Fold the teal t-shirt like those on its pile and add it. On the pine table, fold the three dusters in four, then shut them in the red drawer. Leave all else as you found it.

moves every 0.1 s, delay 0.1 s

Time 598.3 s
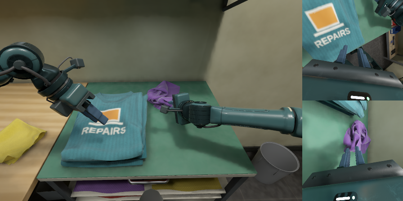C540 R524608373473555579484416552017e602561296 L465579324547588508577464448032e378540278 E500540

hold
hold
hold
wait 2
Re500507497
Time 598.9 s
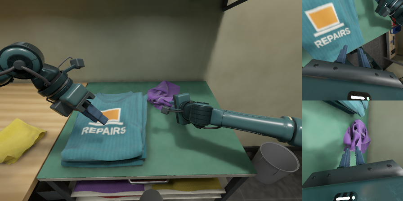C540 R525608374473554580483416552017e603565294 L465579324547588508577464448032e378540278 E500540

R500501499
hold
hold
R499500502
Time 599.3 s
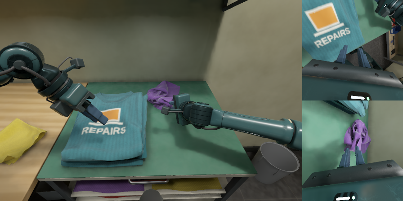C540 R525608373473554580483416552017e603567293 L465579324547588508577464448032e378540278 E500540

R498499504
R498499506
R498499507500499499500
R497499507
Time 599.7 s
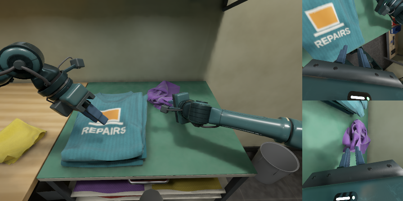C540 R524608375473555580483416552017e602567294 L465579324547588508577464448032e378540278 E500540

R497500507
R497500507
R498500508
R497501507
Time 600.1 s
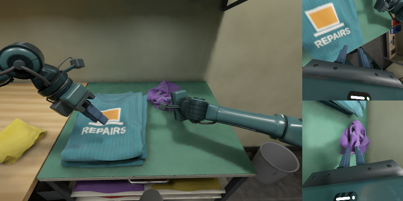C540 R523608379473555579482416552017e600566296 L465579324547588508577464448032e378540278 E500540

R498502507
R498502506
R499502504
R499501501
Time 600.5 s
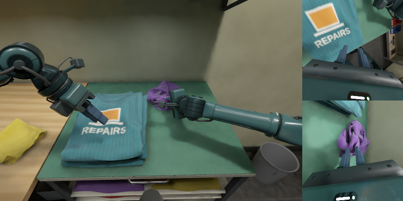C540 R522609381473555579482416552017e598566297 L465579324547588508577464448032e378540278 E500540

hold
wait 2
R500499501
R500497502501501500500
R499497504
